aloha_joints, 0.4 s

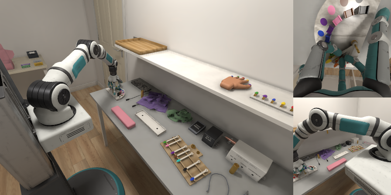R joints -38 68 58 1 53 -91, 601 434 45, -1 1 -100, -63 77 1, 13, tips 0 -15 133, 107 -34 135, 9 12 133, -9 12 133, -112 -36 129. Torso joints 749. Base. Camera 17 -599 745, 58 59 -57, 73 -68 4
[-0.670, 1.194, 1.020, 0.015, 0.922, -1.596, 0.08, 0.000, -0.015, 0.133, 0.107, -0.034, 0.135, 0.009, 0.012, 0.133, -0.009, 0.012, 0.133, -0.112, -0.036, 0.129, 0.749, 0.000, 0.000, 0.000]

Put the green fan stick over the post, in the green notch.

[-0.599, 0.890, 1.473, 0.014, 0.622, -1.389, 0.09, 0.000, -0.016, 0.133, 0.111, -0.036, 0.131, 0.009, 0.012, 0.133, -0.009, 0.012, 0.133, -0.112, -0.036, 0.130, 0.749, 0.000, 0.000, 0.000]
